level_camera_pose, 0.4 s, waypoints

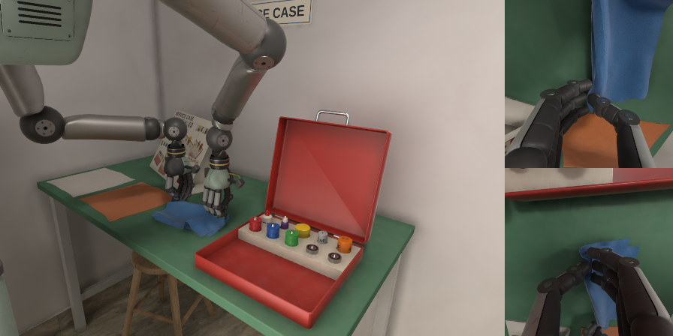R -90 436 884, 0 100 -1, -60 0 -80, 1, tips 0 -8 143, 23 6 145, 0 11 147, -23 7 145. L -242 436 994, 0 100 1, -61 1 -79, 0, tips 0 7 143, 23 -4 145, 0 -10 147, -23 -5 145. Base. Camera 481, 1 31 95, 100 -2 0
R477609471500600499440500420001t500500500i500500500m500500500r500500500 L440609499500600501439501421000t500500500i500500500m500500500r500500500 B500500500

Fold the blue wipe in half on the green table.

R478600471500600499440499420000t500505498m500494498 L440600499500600501439501421000t500496498m500506498
